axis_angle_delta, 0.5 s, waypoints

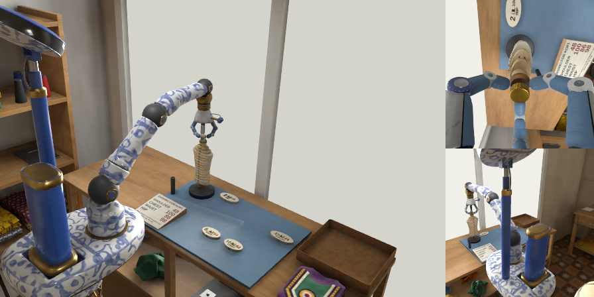R 636 28 1155, 1 0 -100, -93 38 -1, 33, tips 0 -25 132, 21 12 132, -21 12 132. Base. Camera -711 -1166 1960, 71 56 -43, 64 -77 4

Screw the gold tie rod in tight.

position: 0.1 0.1 0.0; rotation: 0.43 0.07 -0.90 0.1; gripper: 2.4; thumb: 0.0 0.5 0.0; index: -0.4 -0.2 0.0; middle: 0.4 -0.2 0.0
base: 0.0 0.0 0.0
